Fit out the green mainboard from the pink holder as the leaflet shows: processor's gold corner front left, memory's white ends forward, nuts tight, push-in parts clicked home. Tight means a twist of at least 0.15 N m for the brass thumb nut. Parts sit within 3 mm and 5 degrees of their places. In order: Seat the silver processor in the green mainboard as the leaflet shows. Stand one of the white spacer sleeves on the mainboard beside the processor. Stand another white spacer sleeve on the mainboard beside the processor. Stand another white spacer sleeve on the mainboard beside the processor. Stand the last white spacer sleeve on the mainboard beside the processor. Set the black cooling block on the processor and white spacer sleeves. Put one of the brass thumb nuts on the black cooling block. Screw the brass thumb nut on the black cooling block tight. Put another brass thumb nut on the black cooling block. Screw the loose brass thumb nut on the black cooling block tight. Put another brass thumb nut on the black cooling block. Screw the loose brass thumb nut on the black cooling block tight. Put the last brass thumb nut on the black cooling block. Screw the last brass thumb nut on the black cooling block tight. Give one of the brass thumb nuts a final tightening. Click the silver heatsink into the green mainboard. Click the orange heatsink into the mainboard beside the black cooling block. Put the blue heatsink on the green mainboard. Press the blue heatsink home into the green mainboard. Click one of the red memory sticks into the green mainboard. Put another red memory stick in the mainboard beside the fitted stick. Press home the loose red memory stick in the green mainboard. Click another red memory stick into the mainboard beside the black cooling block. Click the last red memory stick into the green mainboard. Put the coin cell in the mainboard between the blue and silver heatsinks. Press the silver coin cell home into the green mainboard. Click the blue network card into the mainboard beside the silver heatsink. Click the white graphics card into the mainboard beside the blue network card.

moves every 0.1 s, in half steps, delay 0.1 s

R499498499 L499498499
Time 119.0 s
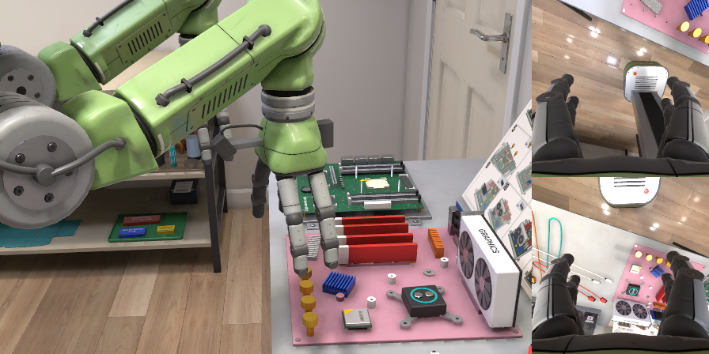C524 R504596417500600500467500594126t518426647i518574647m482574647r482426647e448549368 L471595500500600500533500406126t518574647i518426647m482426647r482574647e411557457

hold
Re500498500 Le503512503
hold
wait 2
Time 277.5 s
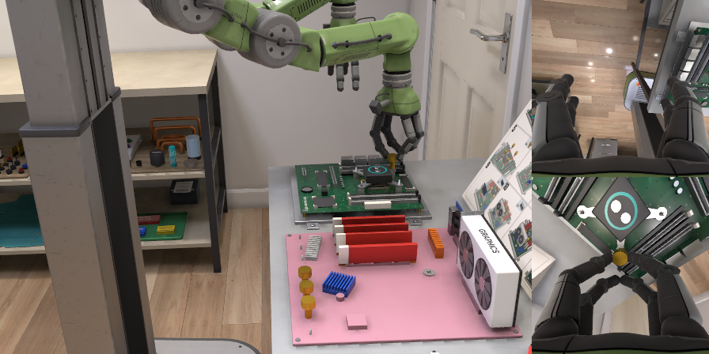C524 R567632568504600498434504575017t518483646i518516647m482506643r482492644e498560531 L544607632500600500506500400126t518574647i518426647m482426647r482574647e475568607

R504498480504618499500
R500498479504618499500
R495498480503618500500
R494498481503616500500
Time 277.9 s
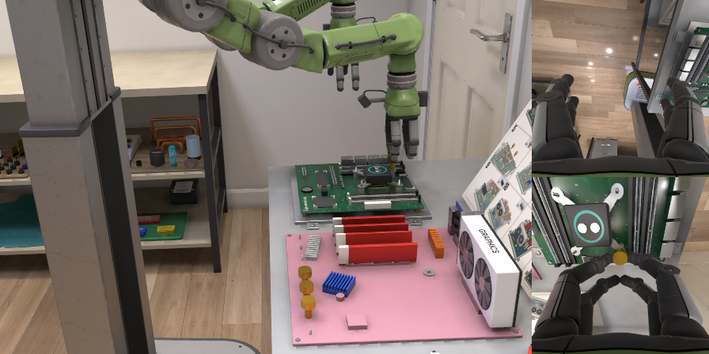C524 R568632565503600498512502599017t518483646i518516647m482506643r482492644e499561529 L544607632500600500506500400126t518574647i518426647m482426647r482574647e475568607

R489498483503618500500
R486498485501618499500
R484498488501618499500
R483498491504610499500
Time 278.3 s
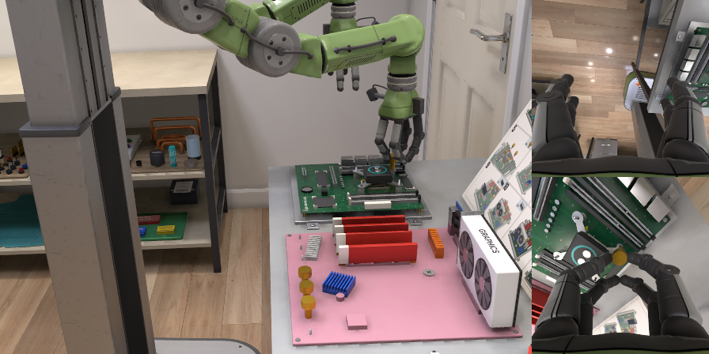C524 R566632562501600497582501557017t518483646i518516647m482506643r482492644e497563527 L544607632500600500506500400126t518574647i518426647m482426647r482574647e475568607

R487498495503572500500
Rt500509497i500488496m500498499r500502499
R497498497500504500500
hold
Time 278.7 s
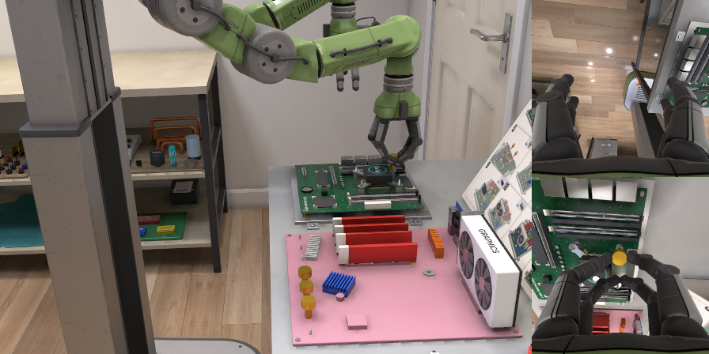C524 R564632561500600498600500508017t518483646i518516647m482506643r482492643e495565526 L544607632500600500506500400126t518574647i518426647m482426647r482574647e475568607

hold
Rt500507498i500491497m500499500r500501500
Rt500502499i500497499
Rt500499500i500501500m500501500r500499500
Rt500499500i500501500m500501500
Rt500498500i500502500m500502500r500498500
Rt500498500i500502500m500503500r500497500
Rt500495500i500506500m500508501r500492501
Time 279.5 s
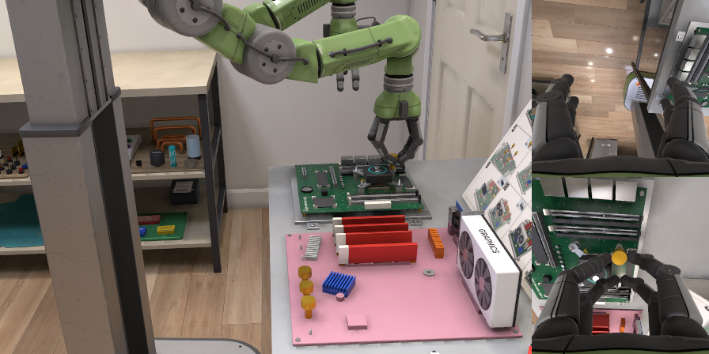C524 R564632561500600499600500509022t518480647i518518647m482508643r482490644e495565526 L544607632500600500506500400126t518574647i518426647m482426647r482574647e475568607

Rt500497500i500505500m500511502r500491502
R497498500t500499499m500511502r500491502
Rt500501500m500508502r500494502
R499498499500496500500i500500499r500496501
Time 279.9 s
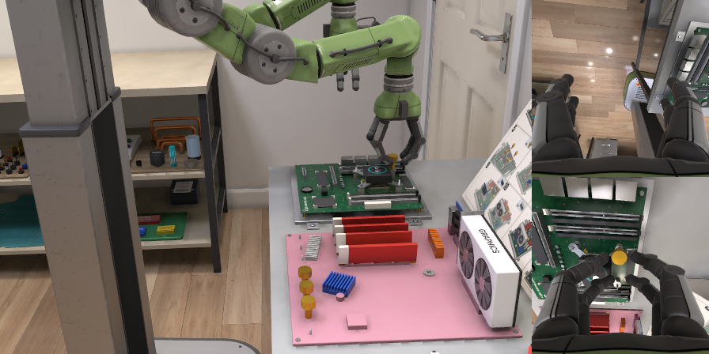C524 R564632561500600499600500509030t518477647i518523647m482517645r482482645e495565526 L544607632500600500506500400126t518574647i518426647m482426647r482574647e475568607

R501498499500476500500
R506498500500450500500
R508494503497418500500m500501500
R511492506497396500500
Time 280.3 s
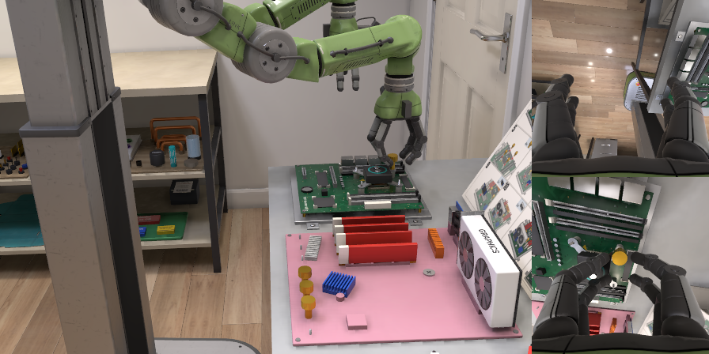C524 R565632561500600498597500526029t518478647i518522646m482521646r482478646e496565526 L544607632500600500506500400126t518574647i518426647m482426647r482574647e475568607

R512494510497384500500
R509498513497380500500
R505498514497378500500
R501498516497378500500
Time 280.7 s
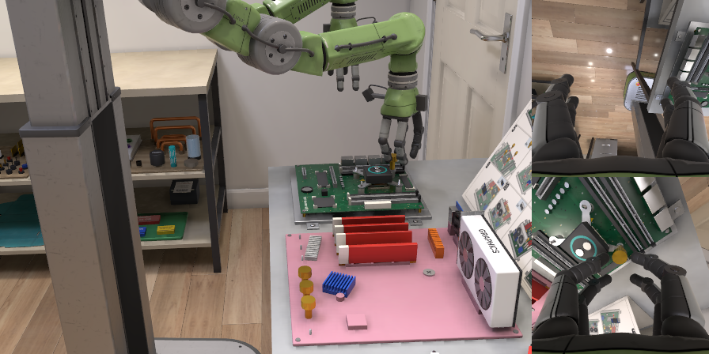C524 R568631563502600497550501587029t518478647i518523646m482522646r482478646e498561529 L544607632500600500506500400126t518574647i518426647m482426647r482574647e475568607

R496498517497380500500
R492498515496380501500
R491498514496380501500
R488498514497380500500e496492504 Le503502500
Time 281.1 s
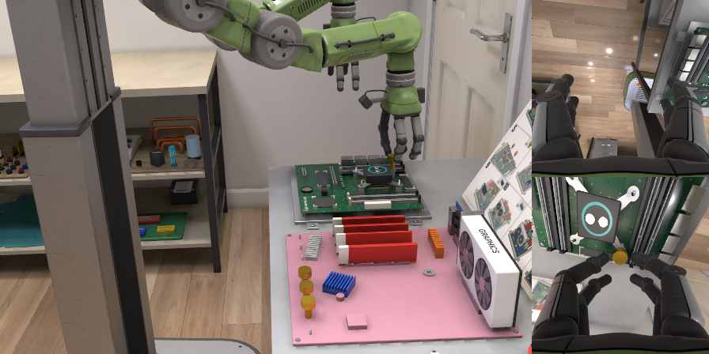C524 R568631567504600497466504594029t518478647i518523646m482522646r482478646e498560530 L544607632500600500506500400126t518574647i518426647m482426647r482574647e475568607

R483500511499380501500
R481498506499378501500
R480500502497378500500
R480498499497380500500
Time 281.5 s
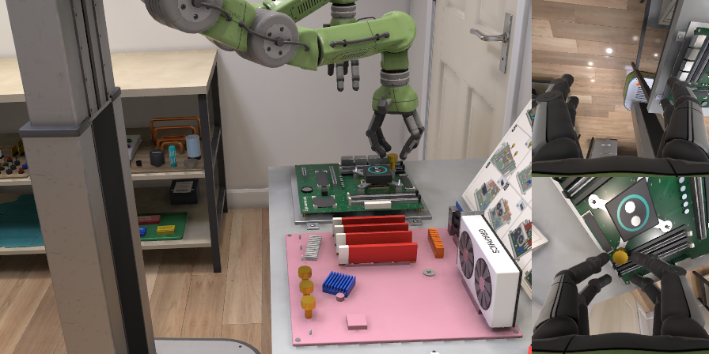C524 R565632570504600499407504535029t518478647i518523646m482522646r482478646e496560530 L544607632500600500506500400126t518574647i518426647m482426647r482574647e475568607

R479498495497380500500
R481498491497380500500
R484498488496380501500
R486498485496380501500
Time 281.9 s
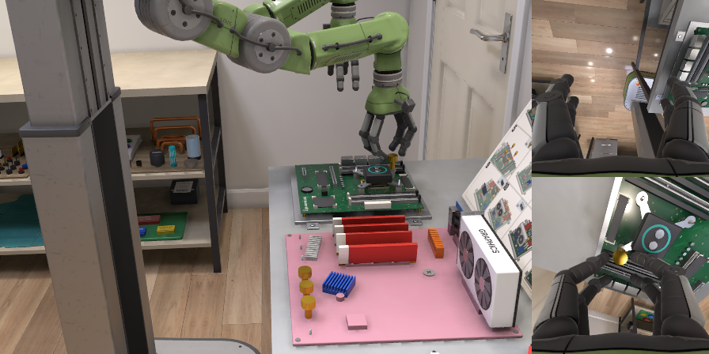C524 R561631569504600501413504452029t518478647i518523646m482522646r482478646e493561529 L544607632500600500506500400126t518574647i518426647m482426647r482574647e475568607

R489500483497380500500
R492500480499380501500
R495498480496380501500
R499498482496378501500
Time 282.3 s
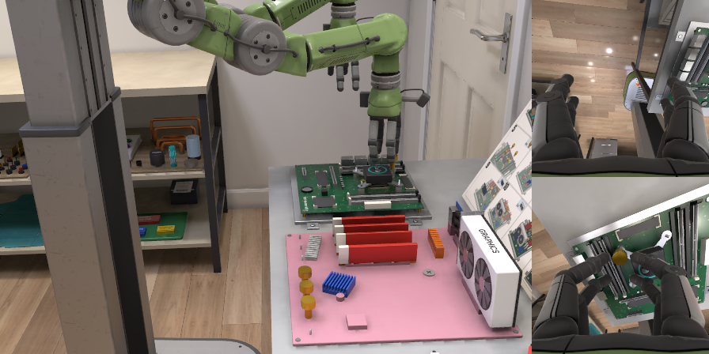C524 R559632566502600502479502402029t518478647i518523646m482522646r482478646e491561526 L544607632500600500506500400126t518574647i518426647m482426647r482574647e475568607

R502500482497378500500
R508500482499378501500
R511502485497380500500
R512500489497388500500
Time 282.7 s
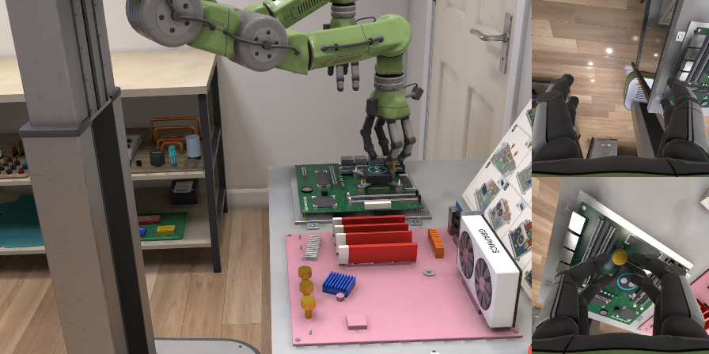C524 R560632562501600501562500421029t518478647i518523646m482522646r482478646e492559525 L544607632500600500506500400126t518574647i518426647m482426647r482574647e475568607

R507500493497426500500
R502498496
R497500497500496500500
hold
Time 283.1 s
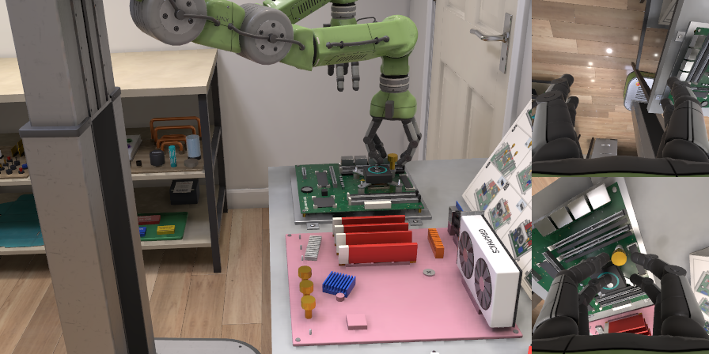C524 R562632561501600499593499464029t518478647i518523646m482522646r482478646e494557526 L544607632500600500506500400126t518574647i518426647m482426647r482574647e475568607

Rt500503499i500498500m500498500r500502500
Rt500506499i500496500m500496500r500504500
Rt500505500i500496500
Rt500504500i500496500m500496500r500504500
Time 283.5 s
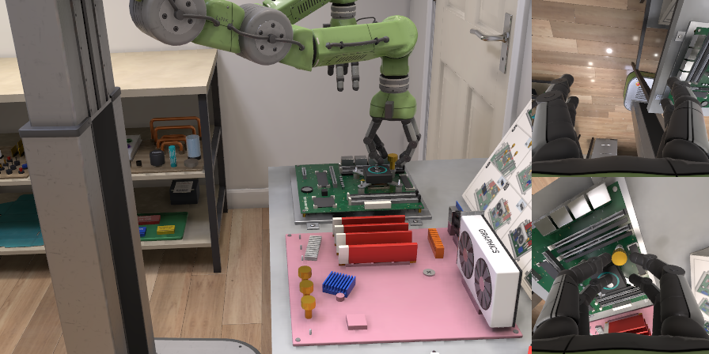C524 R562632561500600499593499464023t518481646i518520646m482520646r482481646e494557526 L544607632500600500506500400126t518574647i518426647m482426647r482574647e475568607

Rt500501500i500499500m500499500r500501500
Rt500506497i500491497m500491497r500509497
Rt500514494i500481492m500481492r500519492
Rt500520491i500473487m500474487r500525487
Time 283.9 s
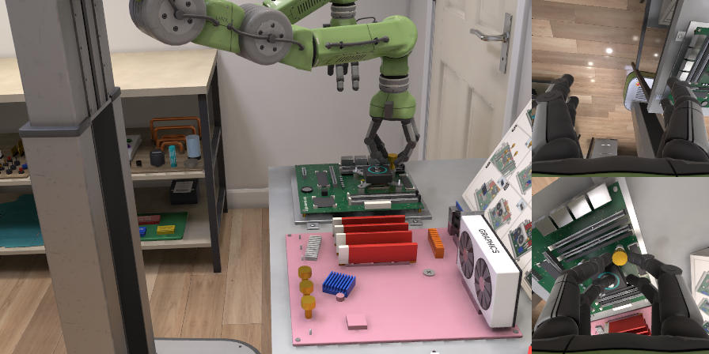C524 R562632561500600499593499464017t518483646i518516646m482510643r482491643e494557526 L544607632500600500506500400126t518574647i518426647m482426647r482574647e475568607

R499496499500504500500i500475488m500482491r500518491
R494496500500524500500m500486494
R491498502501550499500t500518493i500477490m500488495r500512495
R488498505504582499500t500517493i500478490m500489495r500511495
